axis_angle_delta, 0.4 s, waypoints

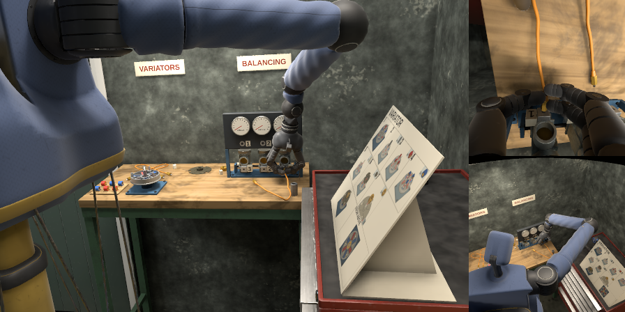R 837 -306 34, 8 20 -98, -36 92 15, 0, tips 0 -14 159, 15 4 160, -15 10 161. Base. Camera -548 -873 579, 83 47 -30, 47 -88 -7

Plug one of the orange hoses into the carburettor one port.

position: 1.0 0.3 0.1; rotation: 0.41 -0.87 0.26 0.1; thumb: 0.0 2.3 -1.6; index: 0.0 -1.7 -1.2; middle: 0.0 -2.1 -1.3
base: 0.0 0.0 0.0
